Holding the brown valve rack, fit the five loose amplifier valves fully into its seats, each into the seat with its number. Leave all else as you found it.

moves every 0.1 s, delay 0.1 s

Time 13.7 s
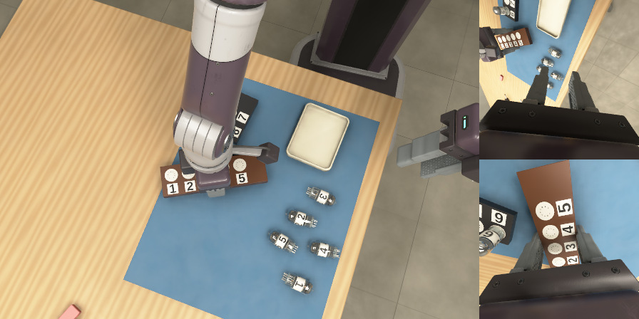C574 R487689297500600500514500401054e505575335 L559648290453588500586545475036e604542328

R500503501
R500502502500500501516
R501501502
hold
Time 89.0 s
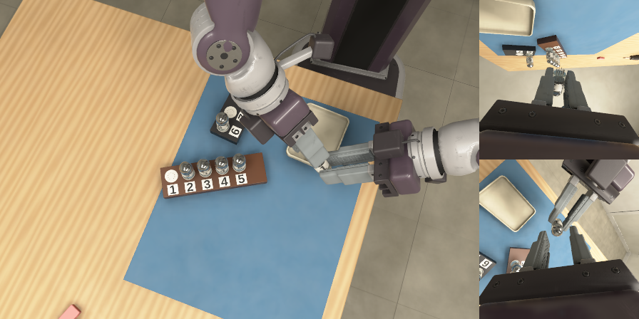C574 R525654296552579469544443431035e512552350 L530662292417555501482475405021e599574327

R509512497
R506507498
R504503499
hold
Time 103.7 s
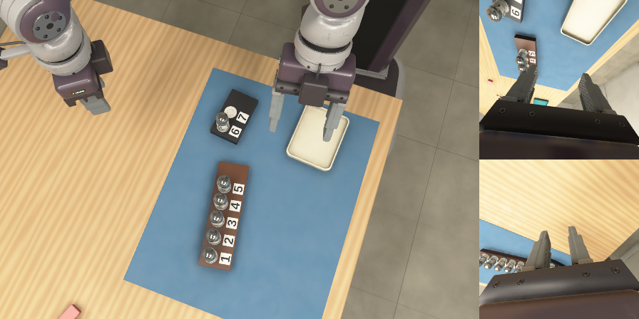C574 R444660321500600499471501596031e487561359 L521655305491591459598501481070e572556352

hold
hold
hold
hold
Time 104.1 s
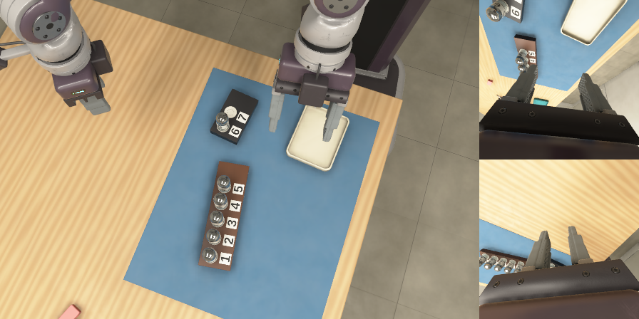C574 R444660321500600499471501596031e487561359 L521655305491591459598501481070e572556352

done
